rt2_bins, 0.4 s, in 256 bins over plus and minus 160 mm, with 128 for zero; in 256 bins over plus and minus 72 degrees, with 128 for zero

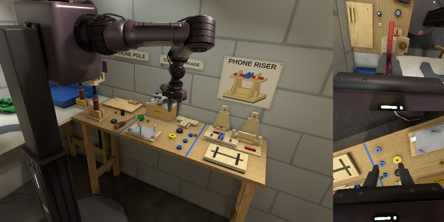R 402 -301 212, 0 -1 -100, 3 100 -1, 43. L 380 276 381, 1 -6 -100, -98 -18 0, 9. Base. Camera -354 -782 649, 74 51 -44, 59 -80 5

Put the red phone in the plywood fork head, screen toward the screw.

0 128 128 128 128 128 128 154 128 128 124 128 129 129 241 128 128 128
